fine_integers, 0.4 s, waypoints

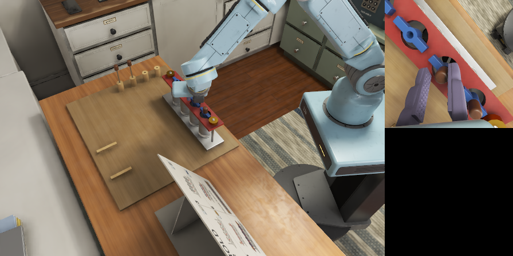R 581 -26 1005, -1 -42 -91, -100 4 -1, 23. Camera 640 693 1703, -4 -64 -76, -100 7 -2
58106,-2637,100544,19389,-20182,4352,2340

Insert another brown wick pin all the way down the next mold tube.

59210,-3941,104258,19768,-19758,4676,3440
